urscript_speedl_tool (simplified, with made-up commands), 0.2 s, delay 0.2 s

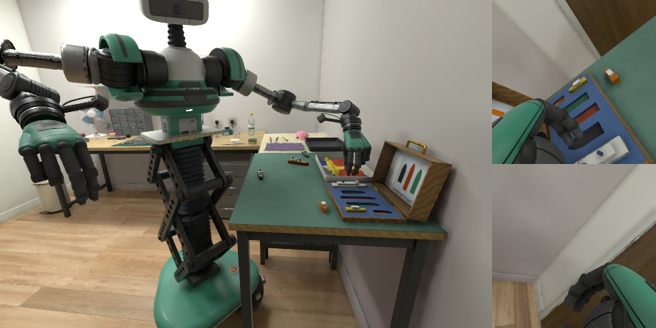R -275 147 332, 18 97 -17, 71 -25 -66, 21, tips 14 29 124, 24 65 125, 7 65 126, -10 40 66, -21 39 60. L 348 265 721, 0 100 -1, 11 1 99, 30, tips 15 -25 124, 24 -69 126, 6 -69 125, -10 -40 66, -22 -39 59. Base. Camera 347, -1 30 95, 100 4 0

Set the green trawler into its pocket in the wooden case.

right: speedl(in_tool([0.000, 0.000, 0.000, 0.00, 0.00, 0.00]), a=5)
right: rq_move(200)
right: set_thumb([0.000, 0.000, 0.000])
right: set_index([0.000, 0.000, 0.000])
right: set_middle([0.000, 0.000, 0.000])
right: set_ring([0.000, 0.000, 0.000])
right: set_little([0.000, 0.000, 0.000])
left: speedl(in_tool([0.022, 0.114, -0.006, 0.00, 0.00, 0.35]), a=5)
left: rq_move(126)
left: set_thumb([0.000, 0.035, 0.000])
left: set_index([0.000, -0.037, 0.000])
left: set_middle([0.000, -0.035, 0.000])
left: set_ring([0.000, 0.000, 0.000])
left: set_little([0.000, 0.000, 0.000])
set_base([0.000, 0.000, 0.00])
